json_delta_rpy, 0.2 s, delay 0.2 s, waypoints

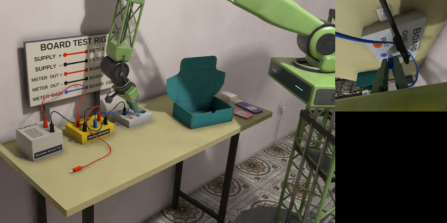R 732 -194 859, -39 -33 -86, 60 -80 4, 14. Base. Camera 879 1272 1502, -18 -90 -40, -98 16 8

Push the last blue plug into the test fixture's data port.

{"arm": {"position": {"x": -0.1, "y": 0.2, "z": 0.3}, "rotation": {"roll": 0.0, "pitch": -0.1, "yaw": 0.1}, "grip": 0.00}, "base": {"forward": -0.1, "left": -0.1, "turn_left": 0.0}}
